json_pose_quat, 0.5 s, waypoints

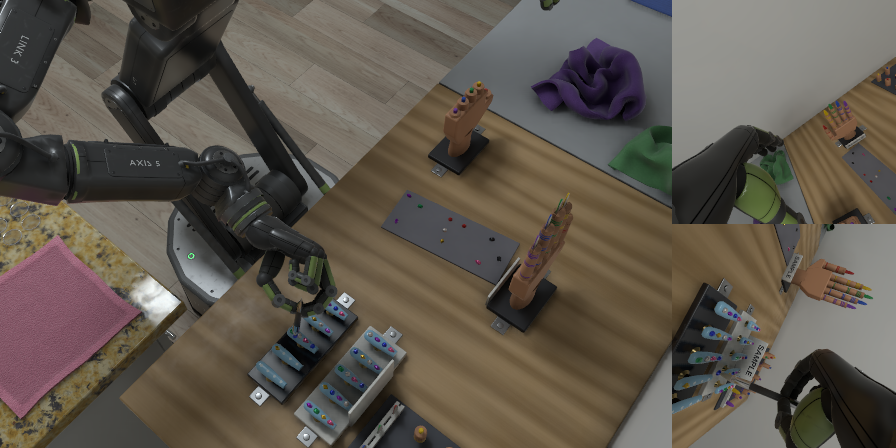R 517 -338 926, 62 -67 -41, 70 71 -11, 1, tips 17 39 107, 18 56 110, 4 55 115, -10 43 56, -22 42 51. L 522 94 1201, 0 0 -100, -100 0 0, 96, tips 15 12 123, 21 -106 124, 4 -106 125, -13 -107 122, -28 -104 102. Base. Camera 834 -586 1757, -38 40 -84, 77 64 -4
{"right": {"position": [0.517, -0.338, 0.926], "rotation": [0.484, 0.289, 0.787, -0.250], "gripper": 0.001, "thumb": [0.017, 0.039, 0.107], "index": [0.018, 0.056, 0.110], "middle": [0.004, 0.055, 0.115], "ring": [-0.010, 0.043, 0.056], "little": [-0.022, 0.042, 0.051]}, "left": {"position": [0.522, 0.094, 1.201], "rotation": [0.000, 0.708, -0.707, -0.001], "gripper": 0.096, "thumb": [0.015, 0.012, 0.123], "index": [0.021, -0.106, 0.124], "middle": [0.004, -0.106, 0.125], "ring": [-0.013, -0.107, 0.122], "little": [-0.028, -0.104, 0.102]}, "base": [0.000, 0.000, 0.000]}

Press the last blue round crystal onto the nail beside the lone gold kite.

{"right": {"position": [0.515, -0.366, 0.911], "rotation": [0.479, 0.304, 0.782, -0.258], "gripper": 0.000, "thumb": [0.020, 0.056, 0.094], "index": [0.024, 0.034, 0.093], "middle": [0.005, 0.050, 0.112], "little": [-0.021, 0.042, 0.051]}}
